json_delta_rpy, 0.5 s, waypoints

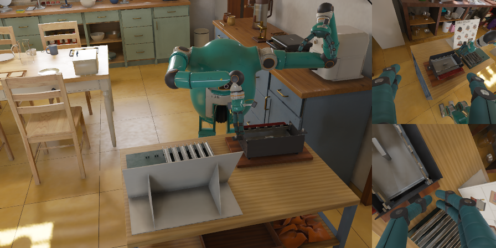R 543 61 156, 35 11 -93, 91 -26 32, 6, tips 0 -12 146, 12 11 146, -12 11 147. L 269 421 430, 72 -26 -64, -24 -96 12, 126, tips 0 75 145, 12 -74 147, -12 -74 147. Base. Camera 1813 -82 940, -86 -7 -51, -6 100 -3

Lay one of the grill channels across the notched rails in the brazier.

{"right": {"position": {"x": 20.0, "y": -180.9, "z": -42.1}, "rotation": {"roll": 10.0, "pitch": 13.5, "yaw": -26.8}, "grip": 0.04, "index": {"index_x": 0.0, "index_y": -0.6, "index_z": -0.4}, "middle": {"middle_x": 0.0, "middle_y": 0.0, "middle_z": 0.1}}, "left": {"position": {"x": 0.3, "y": -0.4, "z": -0.1}, "rotation": {"roll": 0.0, "pitch": 0.1, "yaw": 0.0}}, "base": {"forward": 0.1, "left": 0.0, "turn_left": 0.0}}
